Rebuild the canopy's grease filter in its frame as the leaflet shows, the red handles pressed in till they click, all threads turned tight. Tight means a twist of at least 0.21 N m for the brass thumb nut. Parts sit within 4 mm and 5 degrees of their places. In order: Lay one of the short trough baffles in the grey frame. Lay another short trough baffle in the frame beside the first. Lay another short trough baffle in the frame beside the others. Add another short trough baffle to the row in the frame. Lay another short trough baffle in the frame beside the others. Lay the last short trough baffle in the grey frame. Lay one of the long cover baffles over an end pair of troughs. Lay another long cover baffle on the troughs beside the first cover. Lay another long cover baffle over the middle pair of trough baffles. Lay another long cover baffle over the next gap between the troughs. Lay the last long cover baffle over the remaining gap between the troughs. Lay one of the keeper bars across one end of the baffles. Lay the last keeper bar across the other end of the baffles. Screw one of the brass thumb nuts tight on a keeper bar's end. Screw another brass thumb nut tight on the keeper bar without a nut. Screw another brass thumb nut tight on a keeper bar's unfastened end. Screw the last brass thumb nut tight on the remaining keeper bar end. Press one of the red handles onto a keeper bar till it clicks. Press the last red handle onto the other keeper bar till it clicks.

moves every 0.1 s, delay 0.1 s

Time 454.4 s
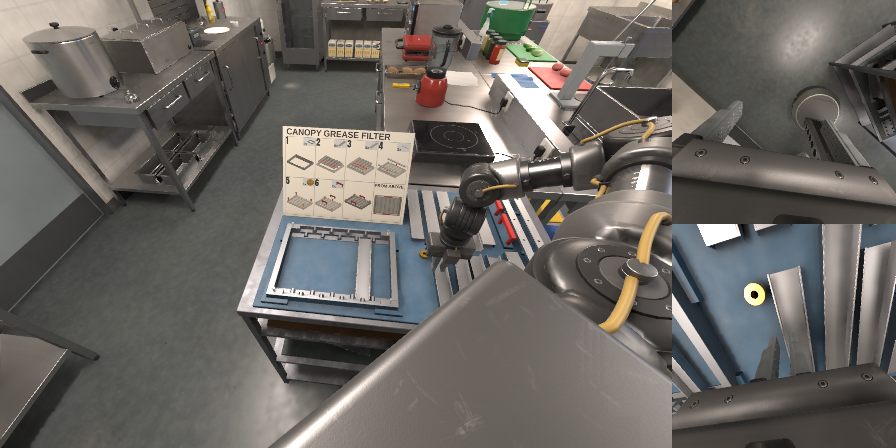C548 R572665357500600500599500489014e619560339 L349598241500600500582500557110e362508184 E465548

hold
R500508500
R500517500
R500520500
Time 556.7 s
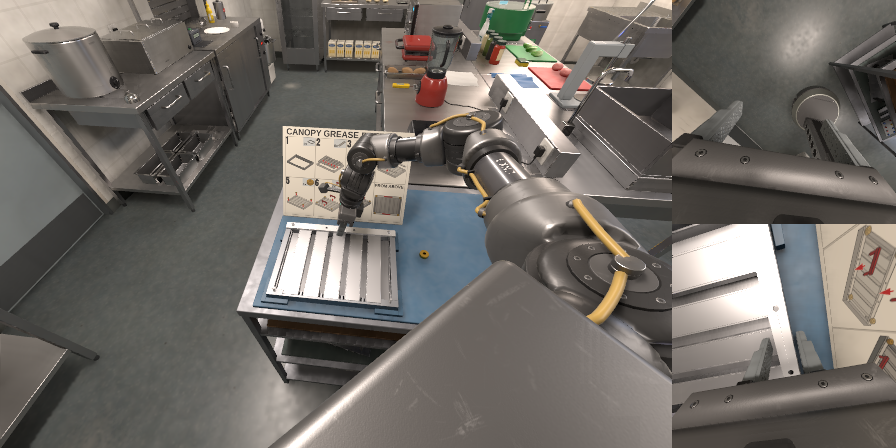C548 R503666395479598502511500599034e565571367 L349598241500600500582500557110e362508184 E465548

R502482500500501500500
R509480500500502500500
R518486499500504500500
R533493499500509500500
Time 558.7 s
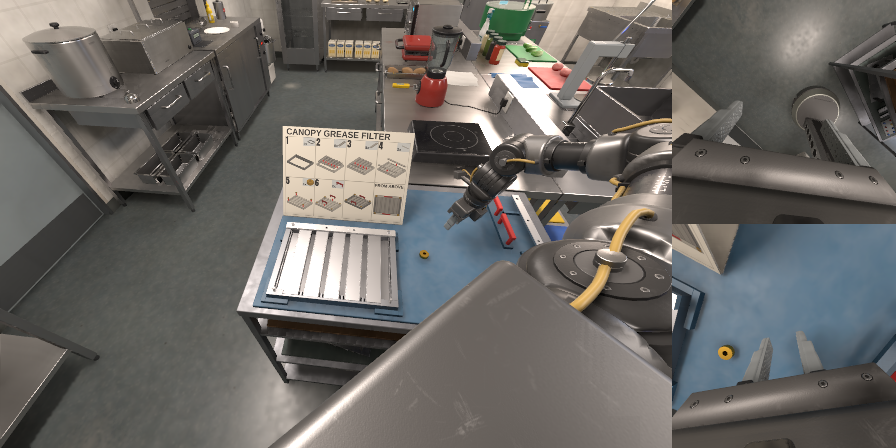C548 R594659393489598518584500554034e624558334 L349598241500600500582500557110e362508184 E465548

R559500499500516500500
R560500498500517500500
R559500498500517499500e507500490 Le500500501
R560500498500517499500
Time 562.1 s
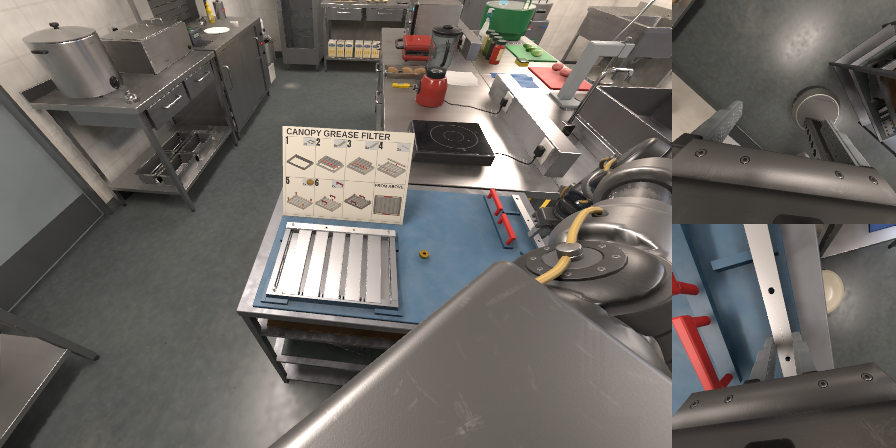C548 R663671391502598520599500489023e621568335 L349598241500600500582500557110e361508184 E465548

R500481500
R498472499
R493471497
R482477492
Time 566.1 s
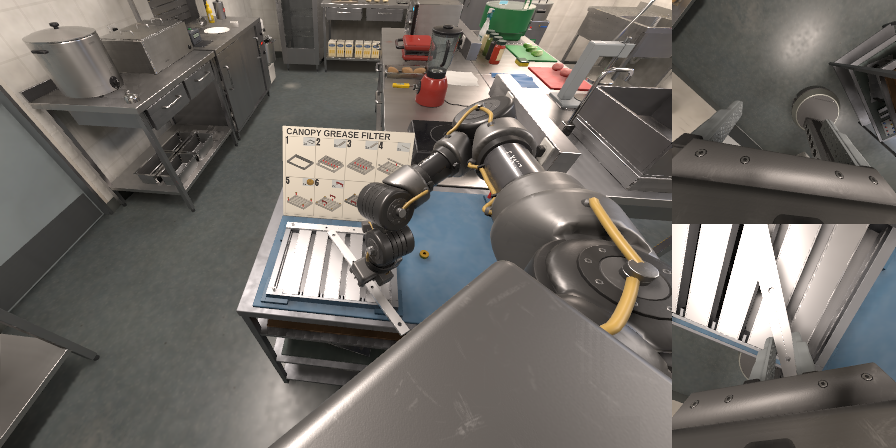C548 R519658343489598518585500553023e569565367 L349598241500600500582500557110e361508184 E465548

R487499494500481501500
R487499494500481501500
R488499495500481500500
R488500495500481500500
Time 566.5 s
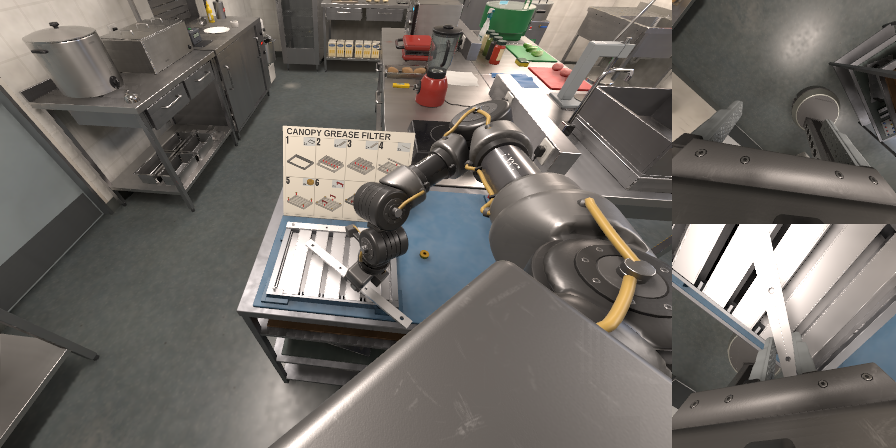C548 R513658340484598514567500574023e568567367 L349598241500600500582500557110e362508184 E465548

R488499495500481500500
R489500495500481500500
R490500496500481501500
R491500496500481501500
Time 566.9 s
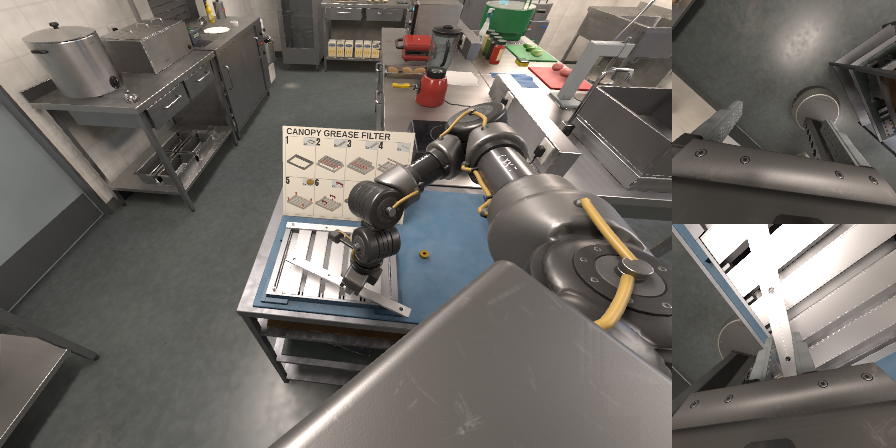C548 R509658339482598510547500588023e567568367 L349598241500600500582500557110e362508184 E465548

R493499496500481501500
R494499496500483500500
R494500497500487500500
R493502497500491500500
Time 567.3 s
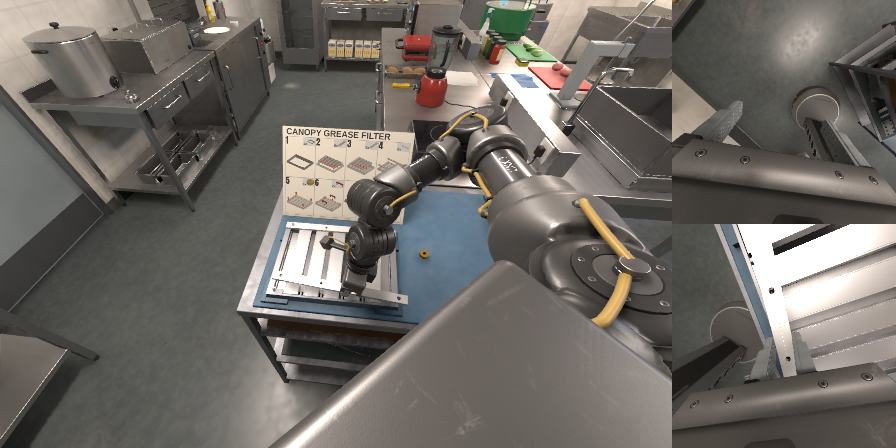C548 R505658337480598504519500598023e567569367 L349598241500600500582500557110e362508184 E465548

R491506496
R492506496
hold
R499500500
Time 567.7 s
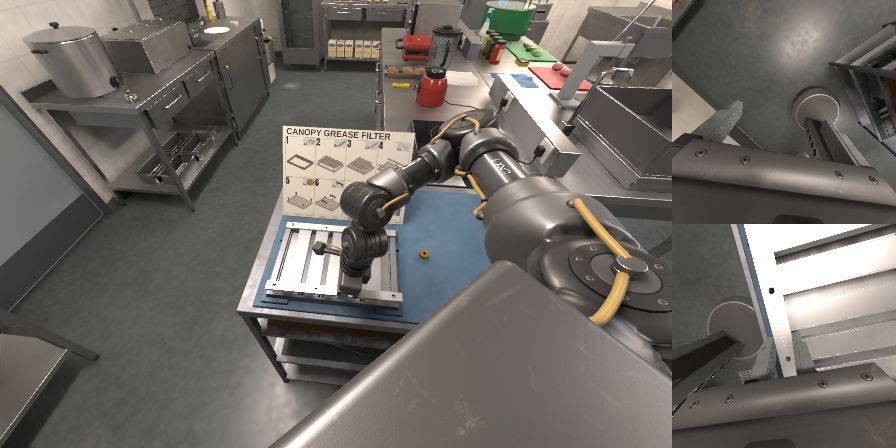C548 R502660336480598502511500599023e563571367 L349598241500600500582500557110e362508184 E465548

hold
hold
R500500500
R500501500
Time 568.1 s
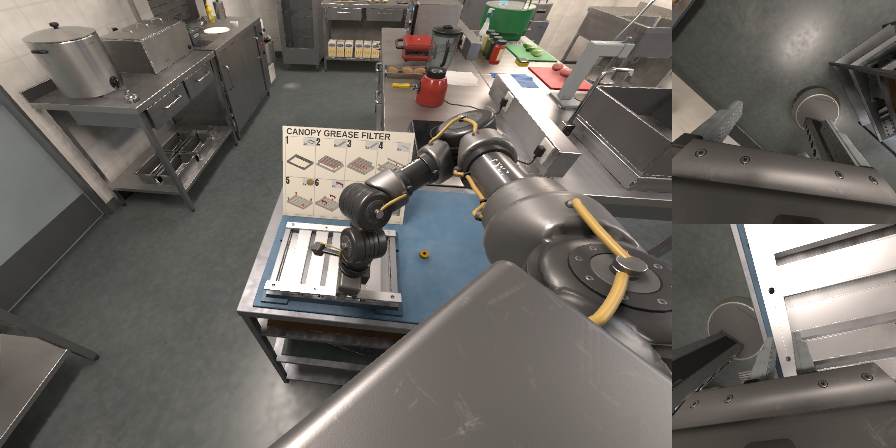C548 R502660335479598502511500599023e563571367 L349598241500600500582500557110e362508184 E465548

R499503500
R500505500
R500505500
R501505500501500500500
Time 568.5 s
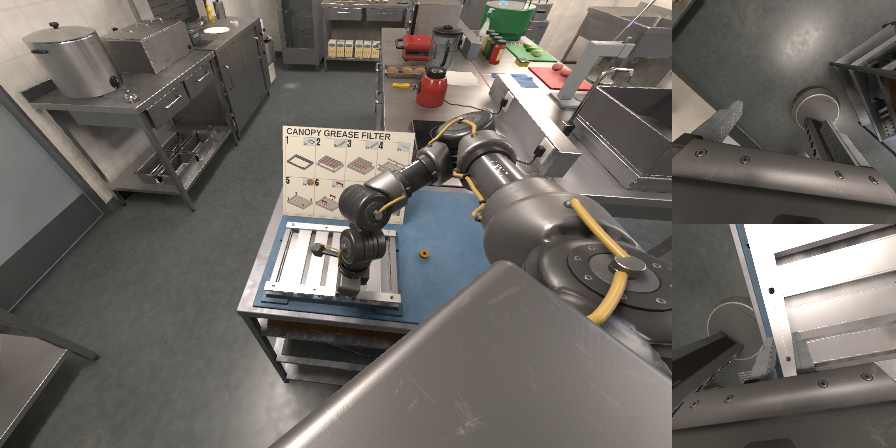C548 R501661336480598502511500599023e563572367 L349598241500600500582500557110e362508184 E465548

R500505500
R500506500
R500506500
R500505500
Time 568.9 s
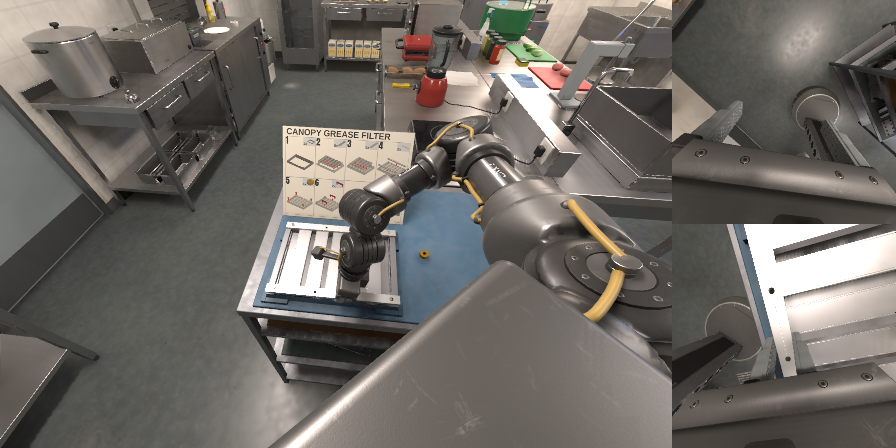C548 R502664336480598503511499599023e563574367 L349598241500600500582500557110e362508184 E465548

R500505499
hold
R501501500
hold
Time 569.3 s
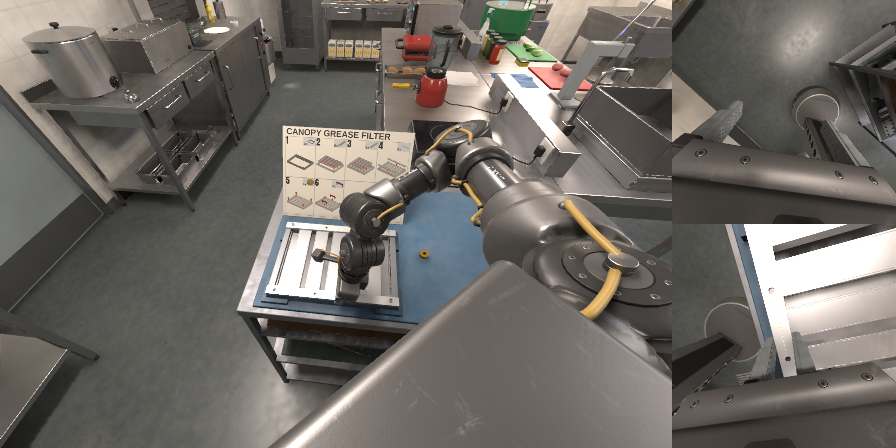C548 R501666336479598503511499599023e563575366 L349598241500600500582500557110e362508184 E465548

hold
R500499500
hold
hold
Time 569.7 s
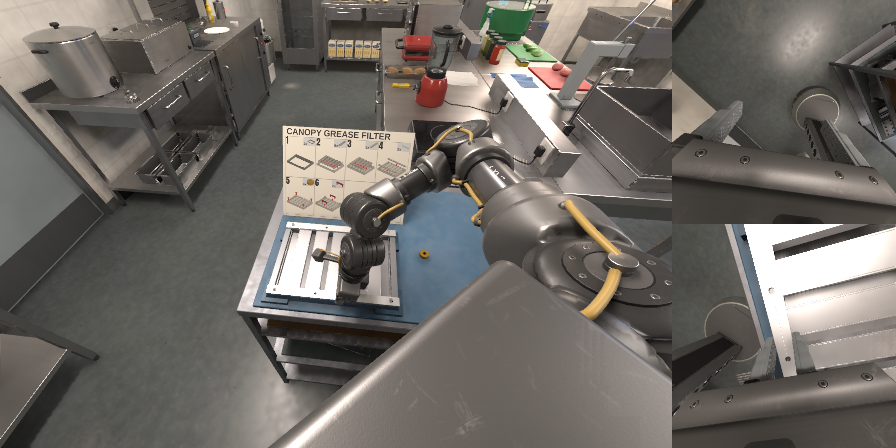C548 R502666336480598503511499599023e563575366 L349598241500600500582500557110e362508184 E465548

hold
R500500500500500500511
hold
hold
hold
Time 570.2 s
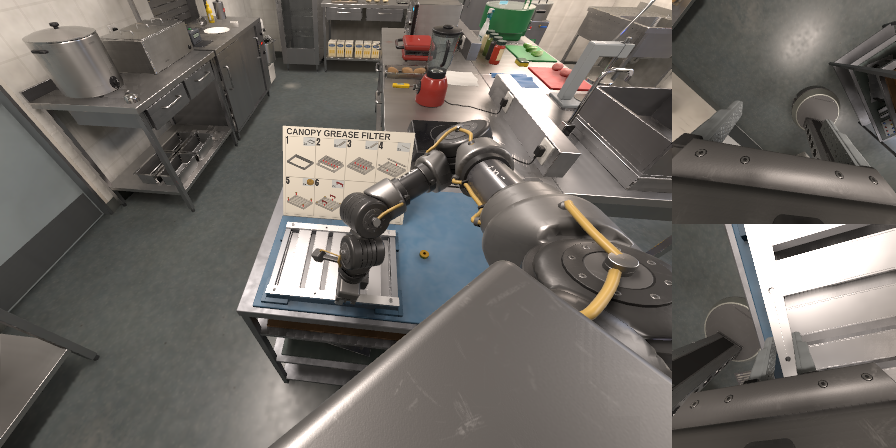C548 R501666336479598503511500599030e563575366 L349598241500600500582500557110e362508184 E465548

R500497500
R500489500
R503481501
R509481504
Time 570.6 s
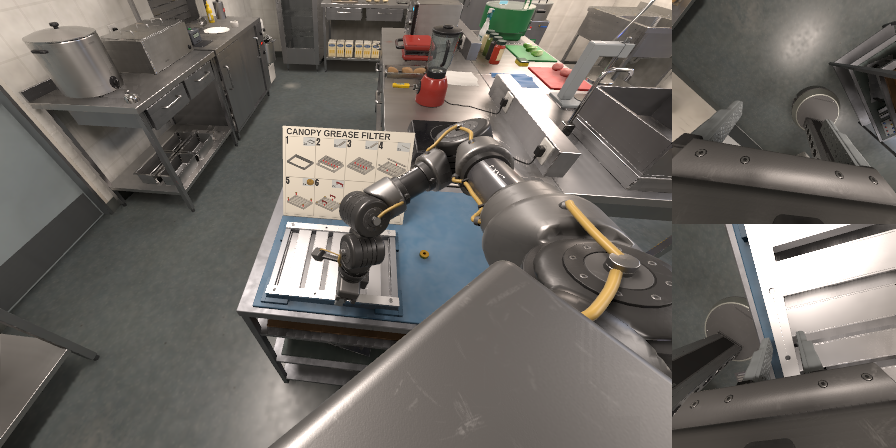C548 R501665336480598503511500599034e563574367 L349598241500600500582500557110e362508184 E465548

R518485510499500499500
R530491517499500497500
R540495523499500496508
R547499526500500495500
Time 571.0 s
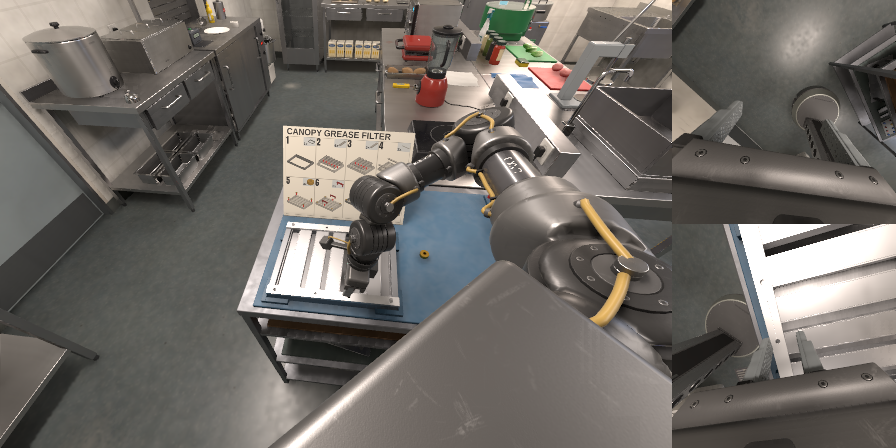C548 R507658339480598502511500599034e572568366 L349598241500600500582500557110e362508184 E465548

R549500528500500495500
R549500527499500496500e545488481
R549500528499500496500e543488480
R549500528500500496500e537489480
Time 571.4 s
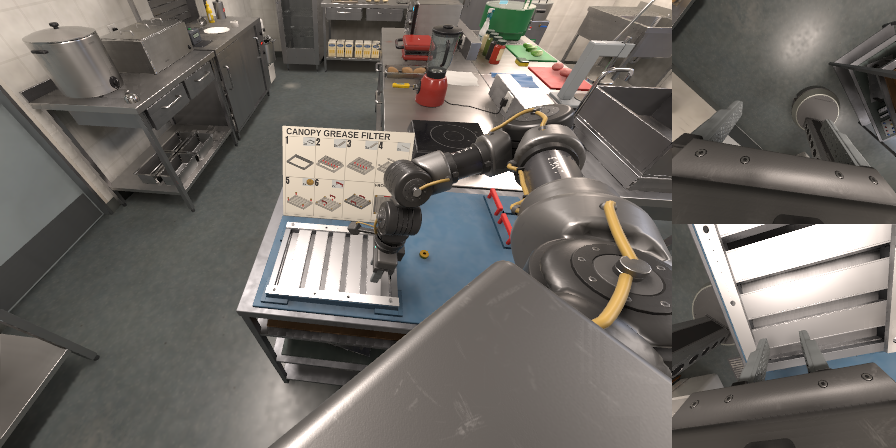C548 R525657349487599502511500599042e591564359 L349598241500600500582500557110e362508184 E465548

R549500527500500495500
R549500528500500495500
R548500527499500495500
R547501527499500495500
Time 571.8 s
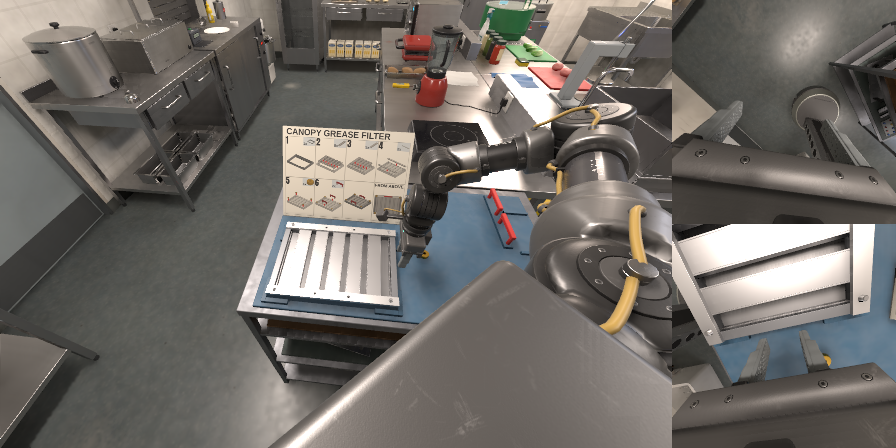C548 R548657362493600501511500599042e605560351 L349598241500600500582500557110e362508184 E465548

R543503525500500496500
R535507520500500497500
R524511513500500498500
R512514507
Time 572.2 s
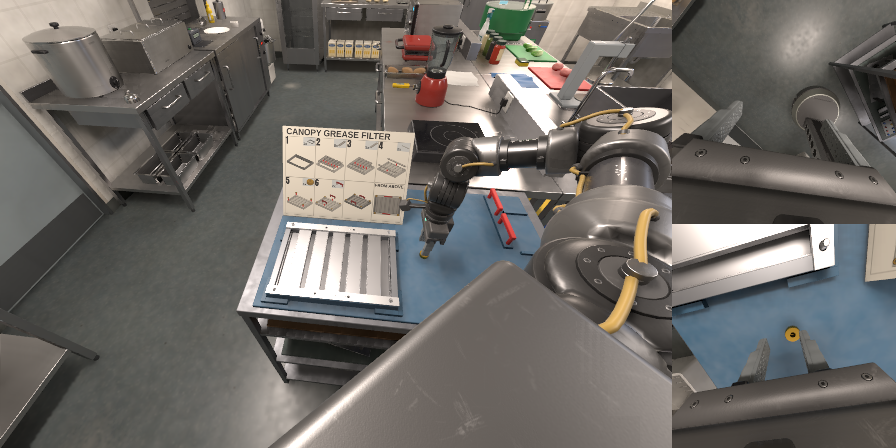C548 R564658371498600500511500599042e612560346 L349598241500600500582500557110e362508184 E465548

R504514502
R500509500
hold
hold
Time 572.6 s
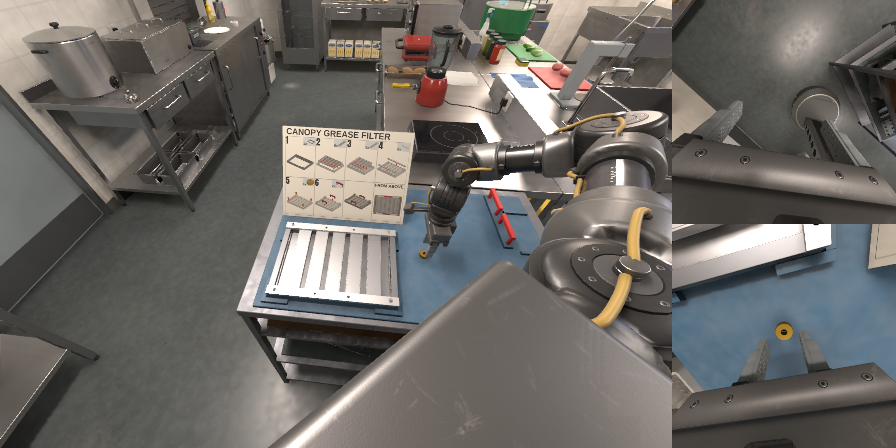C548 R569664373500600499511501599042e612561346 L349598241500600500582500557110e362508184 E465548

hold
hold
R499506500
R499512501500501499500
R499516500
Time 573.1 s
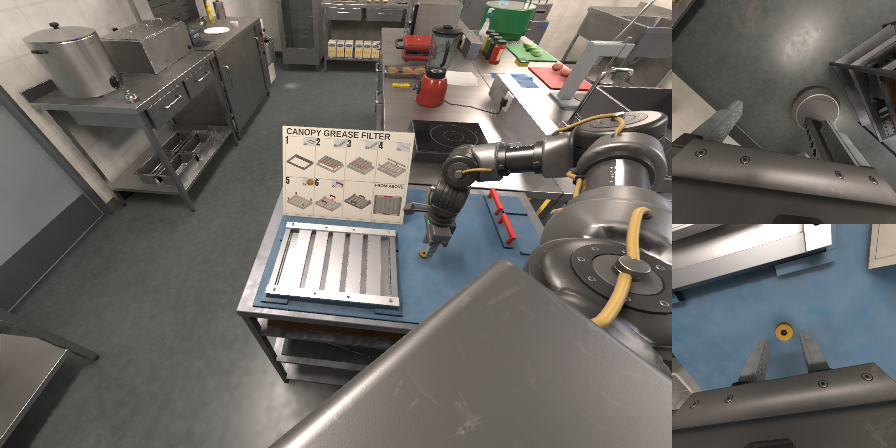C548 R568664373500600500511500599042e611561347 L349598241500600500582500557110e362508184 E465548

R499515500
R500514500
R500511500
R501507500
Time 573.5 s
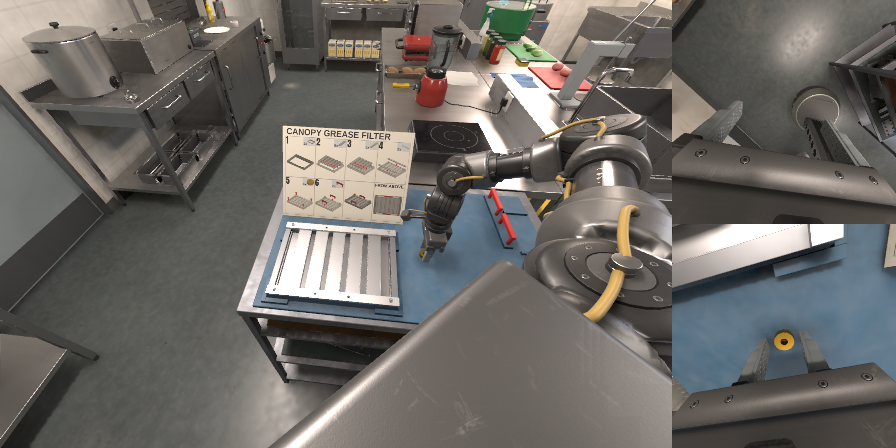C548 R568671374501600500512500599042e609564348 L349598241500600500582500557110e362508184 E465548

hold
R500500500
hold
hold
R500500500501500500460
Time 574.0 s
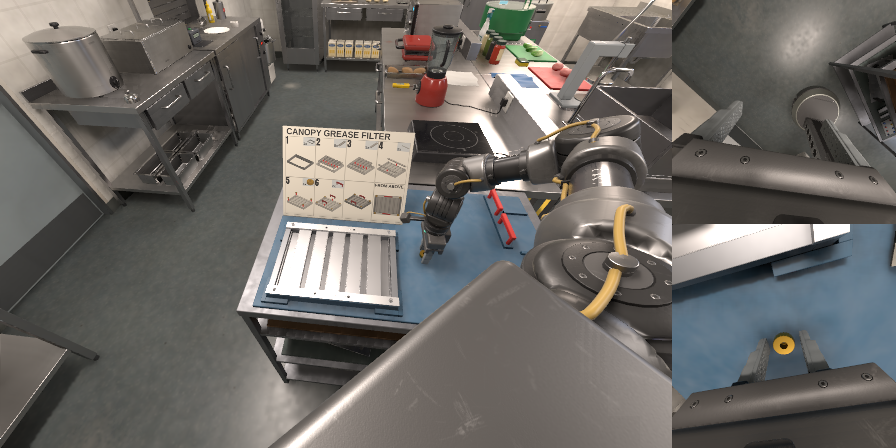C548 R568673374500600500512500599042e608565349 L349598241500600500582500557110e362508184 E465548

R500500500501500500460
R500500500500500500460
R500500500500500500460
hold
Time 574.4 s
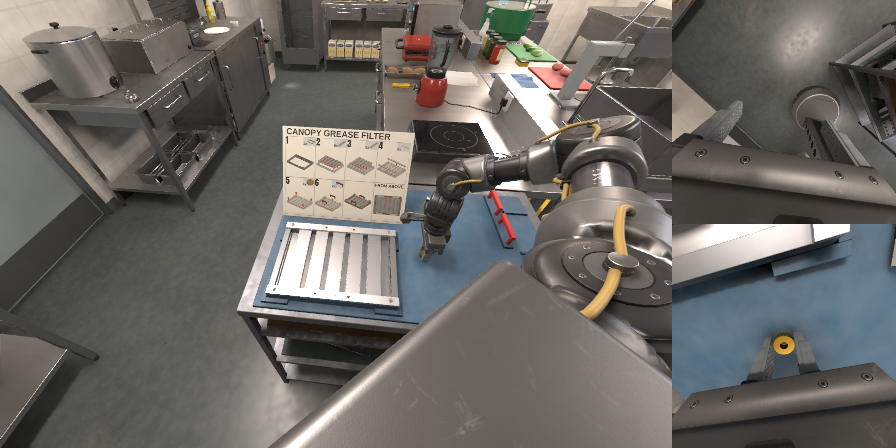C548 R568673374500600500512500599027e608565349 L349598241500600500582500557110e362508184 E465548

hold
R500493500
R500482500
R500473500
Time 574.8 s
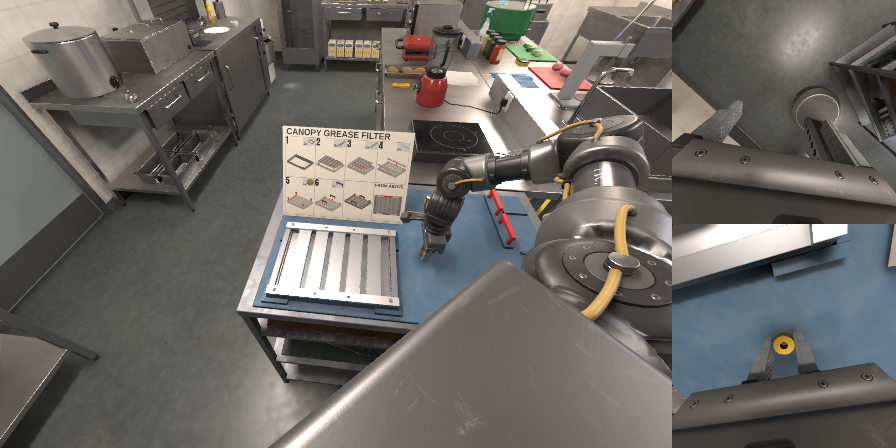C548 R568671373500600501512499599027e609564348 L349598241500600500582500557110e362508184 E465548

R499469500
R496473502499499500500
R492481505499498500500
R488488508499495500500
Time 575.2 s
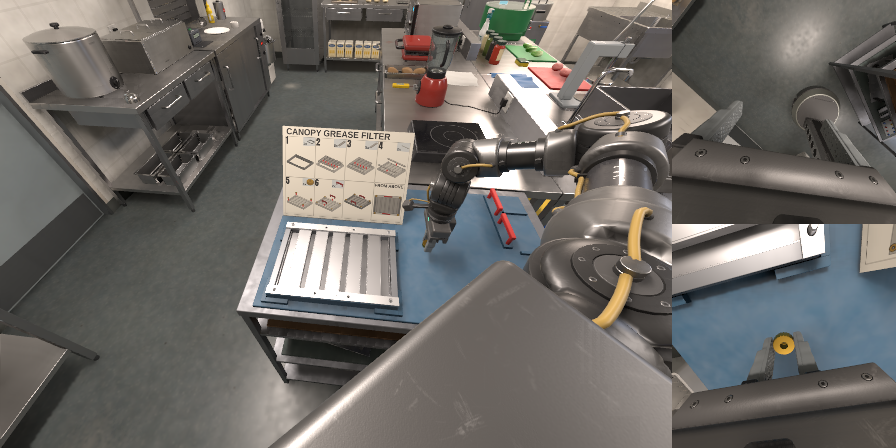C548 R567660374500600500511500599027e612561346 L349598241500600500582500557110e362508184 E465548

R486493510500491500500e487497511
R482496512500487500500e484496513
R477497514500484500500
R472498516500482500500
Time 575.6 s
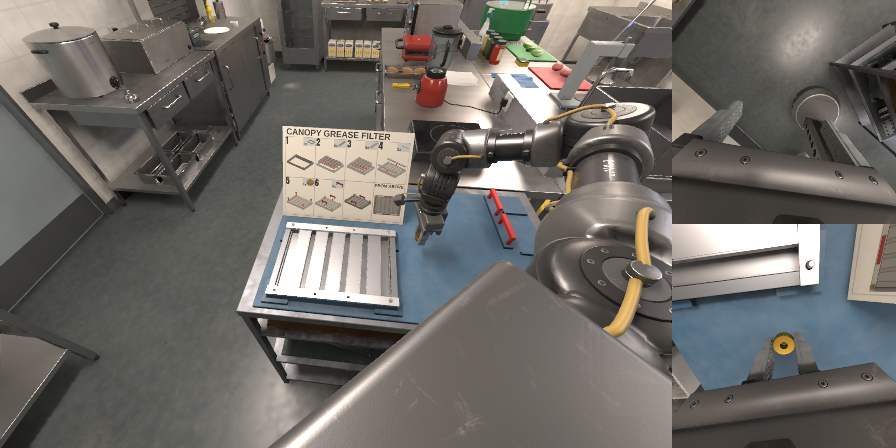C548 R561657378500600500496500600027e607559350 L349598241500600500582500557110e362508184 E465548

R470499518500482500500
R472500518500482500500
R475500517501483500500
R480501514501485500500
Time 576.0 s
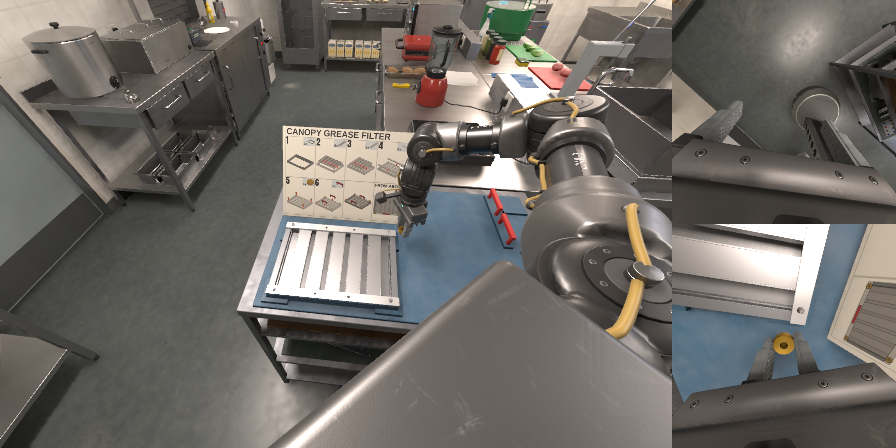C548 R549657386500600500471500596027e596560357 L349598241500600500582500557110e362508184 E465548

R485501509500489500500
R489503506500493500500
R491506505
R494507505
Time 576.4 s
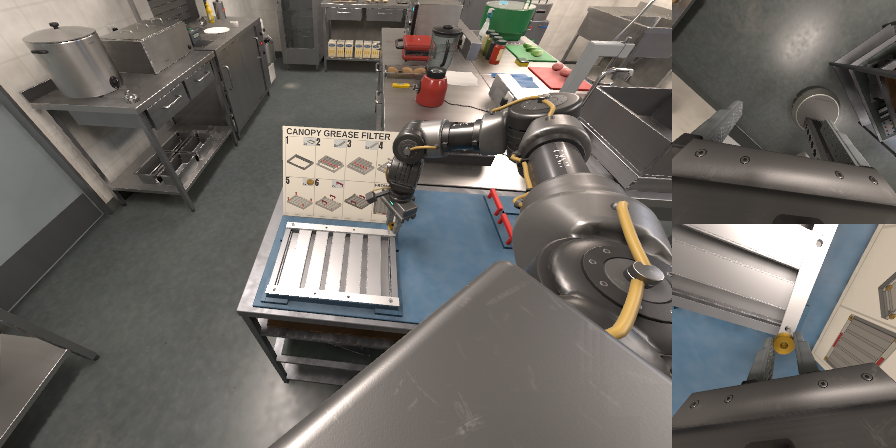C548 R543658389500600500458500591027e589560361 L349598241500600500582500557110e362508184 E465548

hold
hold
R501500499
hold
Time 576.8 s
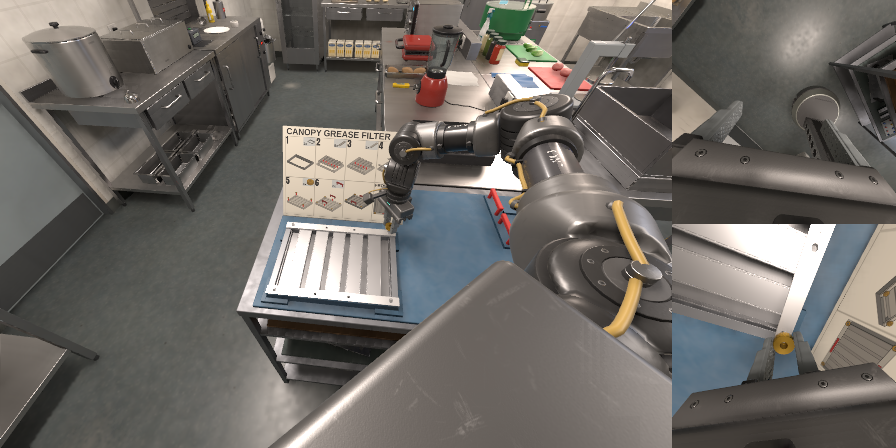C548 R542660390500600500458500591027e587561362 L349598241500600500582500557110e362508184 E465548

hold
hold
R499502501
R499505501
R499506500
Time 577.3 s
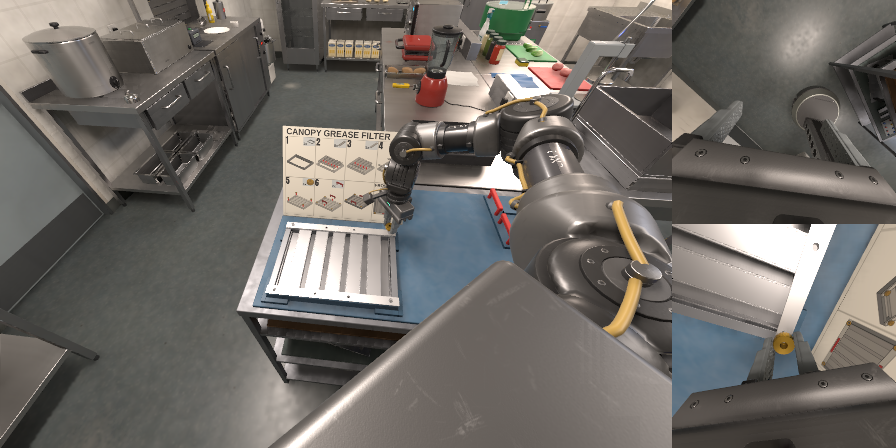C548 R542660391500600500458500591027e587562362 L349598241500600500582500557110e362508184 E465548

R500505499
R500504500
R500503500
R500502500
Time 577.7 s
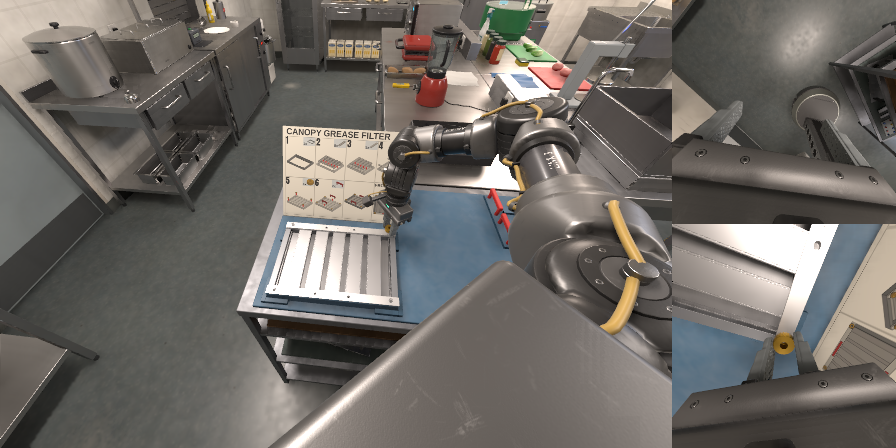C548 R542662391500600500458500591027e586563362 L349598241500600500582500557110e362508184 E465548

hold
hold
R500500500500522500500
R500500500500544500500
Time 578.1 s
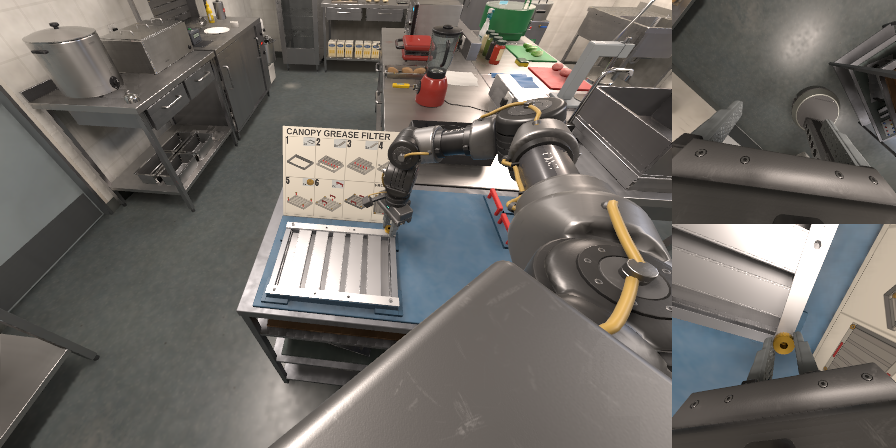C548 R542663391500600500460500592027e586563362 L349598241500600500582500557110e362508184 E465548

R500500500500555500500e500503500
R500500500501556500500
R500500500501556500500
R500500500500556500500
